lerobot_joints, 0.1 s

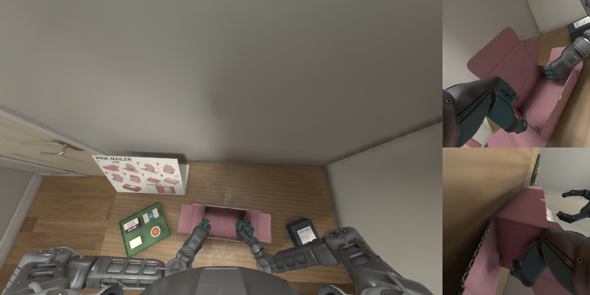R joints 13 33 -121 81 -82 -75 58, 146 -126 38, 88 -13 -45, 14 99 0, 0, tips 17 37 106, 19 50 108, 6 45 63, -10 43 56. L joints 3 52 -100 127 -46 -64 80, 93 86 152, 6 0 -100, -84 54 -5, 50, tips 18 -20 125, 21 -82 125, 4 -89 125, -12 -88 122. Torso joints 712. Base. Head 0 69. Camera 216 0 951, 36 0 -93, 0 -100 0
{"right_j1.pos": 12.8, "right_j2.pos": 33.3, "right_j3.pos": -121.4, "right_j4.pos": 81.4, "right_j5.pos": -82.2, "right_j6.pos": -74.8, "right_j7.pos": 58.4, "right_grip.pos": 0, "right_thumb_x.pos": 16.6, "right_thumb_y.pos": 36.9, "right_thumb_z.pos": 106.3, "right_index_x.pos": 19.2, "right_index_y.pos": 50.4, "right_index_z.pos": 108.2, "right_middle_x.pos": 6.3, "right_middle_y.pos": 44.7, "right_middle_z.pos": 62.7, "right_ring_x.pos": -9.9, "right_ring_y.pos": 43.2, "right_ring_z.pos": 56.1, "left_j1.pos": 3.1, "left_j2.pos": 51.7, "left_j3.pos": -100.3, "left_j4.pos": 126.8, "left_j5.pos": -46.3, "left_j6.pos": -64.1, "left_j7.pos": 79.6, "left_grip.pos": 52, "left_thumb_x.pos": 18.5, "left_thumb_y.pos": -20.0, "left_thumb_z.pos": 124.6, "left_index_x.pos": 20.6, "left_index_y.pos": -82.1, "left_index_z.pos": 125.2, "left_middle_x.pos": 4.4, "left_middle_y.pos": -88.8, "left_middle_z.pos": 124.9, "left_ring_x.pos": -12.2, "left_ring_y.pos": -87.9, "left_ring_z.pos": 121.6, "t1.pos": 712.4, "forward.pos": 0.0, "left.pos": 0.0, "turn_left.pos": 0.0, "pan.pos": -0.1, "tilt.pos": 68.7}

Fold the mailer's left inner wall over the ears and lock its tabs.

{"right_j1.pos": 11.0, "right_j2.pos": 31.1, "right_j3.pos": -121.5, "right_j4.pos": 76.4, "right_j5.pos": -84.2, "right_j6.pos": -77.8, "right_j7.pos": 58.9, "right_grip.pos": 0, "right_thumb_x.pos": 20.6, "right_thumb_y.pos": 57.6, "right_thumb_z.pos": 91.5, "right_index_x.pos": 24.4, "right_index_y.pos": 31.3, "right_index_z.pos": 91.7, "right_middle_x.pos": 6.2, "right_middle_y.pos": 44.7, "right_middle_z.pos": 63.6, "right_ring_x.pos": -9.9, "right_ring_y.pos": 43.2, "right_ring_z.pos": 56.1, "left_j1.pos": 7.0, "left_j2.pos": 61.8, "left_j3.pos": -104.4, "left_j4.pos": 127.7, "left_j5.pos": -61.2, "left_j6.pos": -52.9, "left_j7.pos": 81.7, "left_grip.pos": 49, "left_thumb_x.pos": 14.9, "left_thumb_y.pos": -16.9, "left_thumb_z.pos": 123.8, "left_index_x.pos": 20.6, "left_index_y.pos": -77.5, "left_index_z.pos": 125.1, "left_middle_x.pos": 4.4, "left_middle_y.pos": -78.7, "left_middle_z.pos": 124.9, "left_ring_x.pos": -12.2, "left_ring_y.pos": -77.9, "left_ring_z.pos": 121.6, "t1.pos": 712.4, "forward.pos": 0.0, "left.pos": 0.2, "turn_left.pos": 0.0, "pan.pos": 0.0, "tilt.pos": 68.7}
